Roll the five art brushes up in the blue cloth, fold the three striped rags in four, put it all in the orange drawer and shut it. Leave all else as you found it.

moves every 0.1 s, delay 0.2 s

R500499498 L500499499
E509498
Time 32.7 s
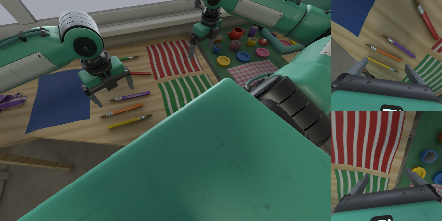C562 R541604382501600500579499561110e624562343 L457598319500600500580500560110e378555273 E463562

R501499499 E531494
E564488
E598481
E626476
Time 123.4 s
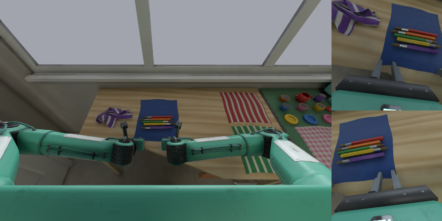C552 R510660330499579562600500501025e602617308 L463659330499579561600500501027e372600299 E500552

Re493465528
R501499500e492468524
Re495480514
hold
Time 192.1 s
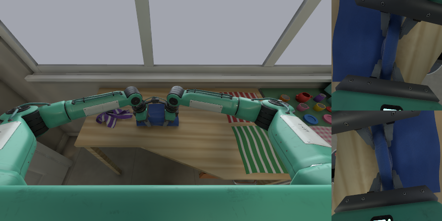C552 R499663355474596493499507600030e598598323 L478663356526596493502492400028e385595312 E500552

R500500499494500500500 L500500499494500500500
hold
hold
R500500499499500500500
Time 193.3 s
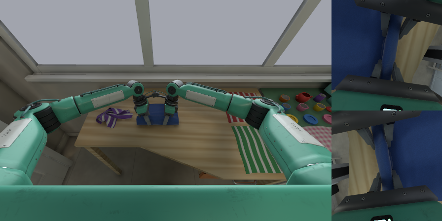C552 R499662355474589463499538592030e590600325 L478661357527589462501461408028e393596317 E500552

R500500498487500499500 L500501500488499500500
R500501498488500499497 L500501499488500501497
R500501499488500500497 L500501499487500501500
R500500499487500500497 L500501500487500500497
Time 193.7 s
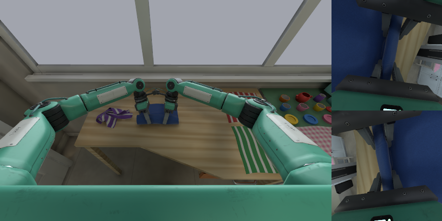C552 R499661355475582448499553584029e584601326 L478661357527581448501446416027e399598320 E500552

R500501498487500500500 L500501500487500500500
R500501498488500500497 L500501500488500500497
R501501498489500500497 L500501500489499501500
R501501498489500500497 L500501499490499501497
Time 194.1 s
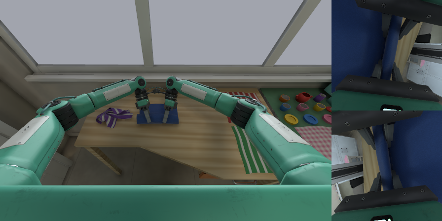C552 R498660356475571435499567574028e577602327 L478660358528571435501432427026e406599322 E500552

R501501498490500500497 L500501499491499500500
R500501498492500500497 L500501500492500500497
R500501498494500499500 L500502500494500501500
R501501498495500499497 L500502499495500501497
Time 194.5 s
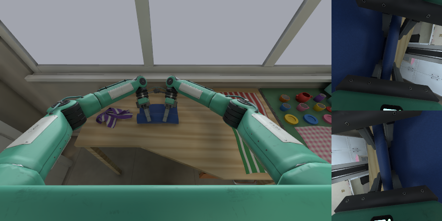C552 R499660356474563427499576565027e570602327 L478659358528562427500424435026e412601323 E500552

R501501499496499500500 L500501499496499500500
L500501500497499500500
R500501498499500500497
L500502499
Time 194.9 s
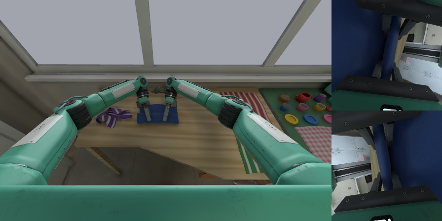C552 R499660356475559423499579561026e566602327 L478659358528558423500420440026e415601324 E500552

hold
hold
L500500499501500501500
L500499499501500501505
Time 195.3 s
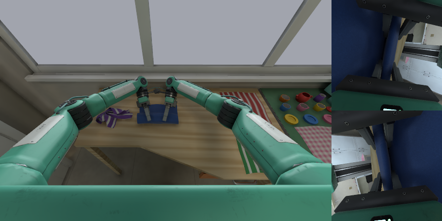C552 R498660356475558423499580560026e566602327 L478659358528557423500420440026e416601324 E500552

L500497499
R501501498500500500497 L500496499502500501506
R501501499500500500497 L500494499502500501500
L500495499502500501505
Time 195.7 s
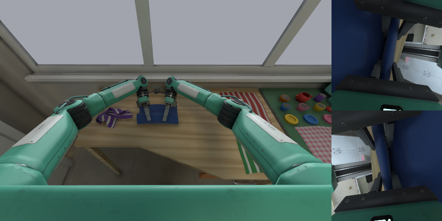C553 R498660356475558422499580560025e566603327 L478658358527559424501421439035e415601324 E500552

R501501499501500500497 L500495500503500500500
L500495500504500500508
R501501498501500499500 L500495500505500500500
L500496500506500500509
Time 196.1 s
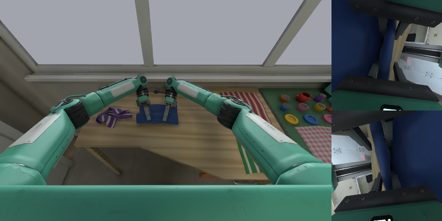C553 R498660356474558422499580560025e566603327 L478656358527562426501423436048e412599324 E500552

R501501499 L500497500507500500500
L500497500508500500508
L500497500509500500500
L500497500510500500509
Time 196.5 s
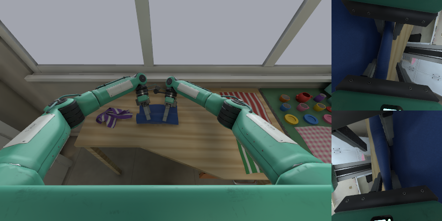C553 R498660356475558422499580560025e566603327 L478655359526569432501430429065e408598323 E500552

L500498500510500500500
L501498500510500500508
L500500501511500500500
L500501501512500500500e488495497
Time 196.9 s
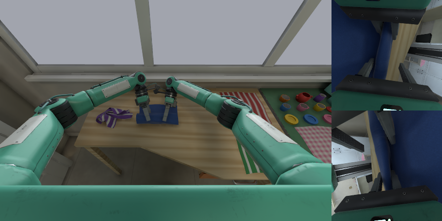C553 R498660356475558422499580560025e566603327 L478655359526578443501440420082e402597321 E500552

L500502501514500500500
L501502500515500500500
L500503500516500500500
L500504500516500500503
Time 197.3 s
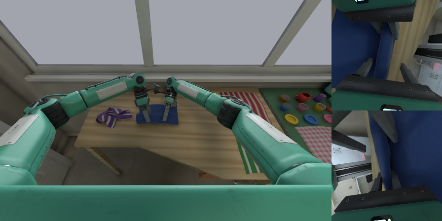C552 R498660356475558422499580560025e566603327 L478655360526587459502457410082e396595319 E500552

L500504501515500500500
L501504500514500500500
L502503500513500500500
L502502500512500500500e492498496
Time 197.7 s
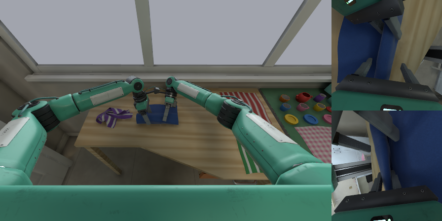C552 R498660356475558422499580560025e566603327 L478657360526594479502478402085e390595316 E500552

L504502499512500500500
L506502499513500500500
L507502499513500500500
L507502500512500500500
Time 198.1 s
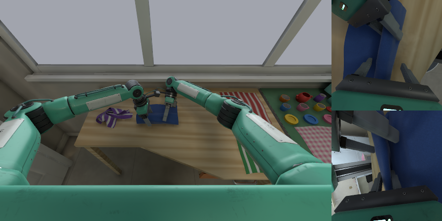C552 R498660356475558422499580560025e566603327 L479659360525597499502498400085e387594314 E500552

L507502499511500500500
L508501499511500500500
L507501500510500500500
L506500500508500500500
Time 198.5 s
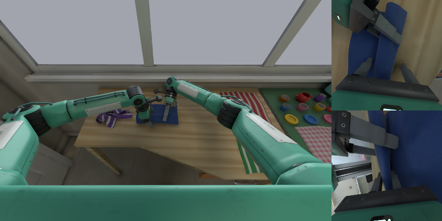C552 R498660356475558422499580560025e566603327 L482660361525596513502513401085e385596313 E500552

L504500499505500501500
R501501499501500500497 L503500499503500500500
hold
hold
